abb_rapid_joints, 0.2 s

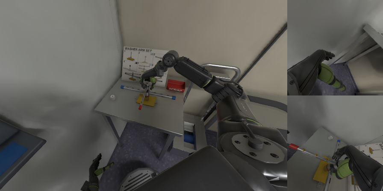R joints 60 58 -48 101 82 -73 -7, 506 -251 1018, -2 0 -100, 73 68 -1, 30, tips 15 24 124, 24 69 125, 7 69 125, -10 40 66, -21 39 60. L joints -32 12 -12 97 6 -1 83, 320 130 686, 51 -76 -41, -75 -62 23, 96, tips 15 12 123, 21 -106 124, 4 -106 125, -13 -107 122, -28 -104 102. Torso joints 443. Base. Head -24 45. Camera 93 -35 1415, 64 -29 -71, -41 -91 0
T_ROB_R: MoveAbsJ [60.5,57.5,-47.6,101.3,82.3,-73.0,-6.6], vmax, fine, tool0;
T_ROB_R: g_MoveTo 30.4;
T_ROB_R: Set_thumb [14.8,23.8,124.4];
T_ROB_R: Set_index [23.8,69.1,125.0];
T_ROB_R: Set_middle [6.5,69.2,125.2];
T_ROB_R: Set_ring [-9.8,40.0,66.2];
T_ROB_R: Set_little [-21.4,38.6,59.9];
T_ROB_L: MoveAbsJ [-31.7,11.8,-12.3,96.6,6.3,-0.8,83.4], vmax, fine, tool0;
T_ROB_L: g_MoveTo 96.0;
T_ROB_L: Set_thumb [15.1,12.0,123.1];
T_ROB_L: Set_index [21.1,-105.7,124.2];
T_ROB_L: Set_middle [4.0,-106.2,125.3];
T_ROB_L: Set_ring [-12.5,-106.9,121.5];
T_ROB_L: Set_little [-28.1,-104.4,102.2];
Set_torso [443.4];
Set_base [0.0,0.0,0.0];
Set_head [-24.4,45.4];

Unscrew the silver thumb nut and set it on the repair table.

T_ROB_R: MoveAbsJ [60.5,57.4,-47.6,101.2,82.4,-73.1,-6.7], vmax, fine, tool0;
T_ROB_R: g_MoveTo 31.2;
T_ROB_R: Set_thumb [14.5,24.0,124.5];
T_ROB_R: Set_index [23.8,69.4,125.0];
T_ROB_R: Set_middle [6.6,69.9,125.6];
T_ROB_R: Set_ring [-9.9,40.0,65.8];
T_ROB_R: Set_little [-21.2,38.6,59.9];
Set_base [0.4,0.0,0.0];
Set_head [-24.4,45.3];
